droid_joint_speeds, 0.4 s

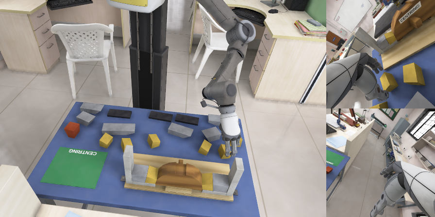R joints 44 106 -33 122 -93 61 -140, 488 -376 496, 0 0 -100, 100 0 0, 104, tips 9 -10 133, 25 112 135, 7 113 135, -11 113 131. L joints -10 54 -18 93 11 -51 58, 451 630 57, -9 15 -99, -87 -50 0, 63, tips 12 -11 134, 26 -91 136, 7 -90 136, -11 -44 71. Torso joints 906. Base. Camera 1141 606 799, -70 -27 -66, -39 92 4

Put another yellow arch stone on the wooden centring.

[0.00, 0.00, 0.00, 0.00, 0.00, 0.00, 0.00, 0.00, 0.000, 0.000, 0.000, 0.000, 0.000, 0.000, 0.000, 0.000, 0.000, 0.000, 0.000, 0.000, 0.05, -0.12, -0.04, -0.20, -0.09, 0.10, 0.00, 0.63, 0.004, -0.016, 0.000, 0.000, 0.022, 0.000, 0.000, 0.019, -0.001, 0.000, 0.000, 0.000, 0.000, 0.000, 0.000, 0.000]
